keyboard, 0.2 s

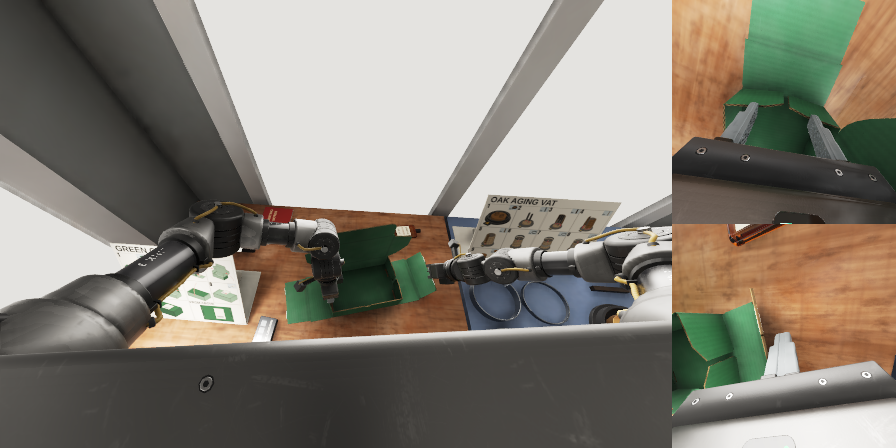R 332 804 312, -31 90 32, 95 26 17, 0. L -25 764 235, 0 100 0, -19 0 98, 70. Base. Camera 848, 0 84 54, 100 0 0

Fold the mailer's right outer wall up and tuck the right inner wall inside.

R> a16 r14 s3
